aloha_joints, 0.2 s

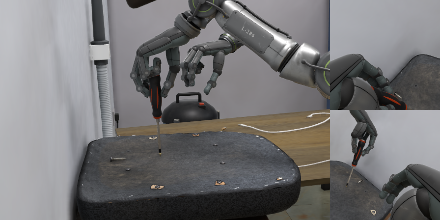R joints 48 12 81 48 -67 -18, 828 -82 375, 27 41 -87, 70 54 47, 44, tips 18 24 148, 28 86 149, 8 86 149, -12 48 79, -26 47 71. L joints 66 12 62 11 -83 8, 906 180 414, 10 1 -100, -99 9 -9, 19, tips 17 -37 147, 28 -72 148, 7 -76 149, -12 -49 69, -26 -48 62. Torso joints 480. Camera 677 1450 672, 16 -96 -23, -99 -15 -4
[1.148, 0.218, 1.078, 0.192, -1.444, 0.136, 0.17, 0.017, -0.037, 0.147, 0.028, -0.072, 0.148, 0.007, -0.076, 0.149, -0.012, -0.049, 0.069, -0.026, -0.048, 0.062, 0.833, 0.209, 1.410, 0.837, -1.176, -0.316, 0.39, 0.018, 0.024, 0.148, 0.028, 0.086, 0.149, 0.008, 0.086, 0.149, -0.012, 0.048, 0.079, -0.026, 0.047, 0.071, 0.480]

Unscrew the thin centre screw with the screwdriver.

[1.157, 0.122, 1.089, -0.182, -1.587, 0.584, 0.04, 0.020, -0.061, 0.139, 0.026, -0.063, 0.146, 0.007, -0.061, 0.143, -0.012, -0.049, 0.068, -0.026, -0.049, 0.061, 0.834, 0.209, 1.407, 0.837, -1.175, -0.317, 0.39, 0.018, 0.024, 0.148, 0.028, 0.086, 0.149, 0.008, 0.087, 0.148, -0.012, 0.048, 0.078, -0.025, 0.047, 0.071, 0.480]
